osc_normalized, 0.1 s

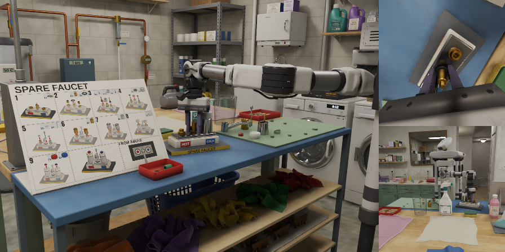R 676 393 934, -1 0 -100, 81 59 0, 31. Base. Camera -339 1082 1208, 82 -54 -21, -55 -84 1

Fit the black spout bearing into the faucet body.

[0.000, 0.000, -0.011, 0.000, 0.000, 0.000, 1.00, 0.000, 0.000, 0.000]
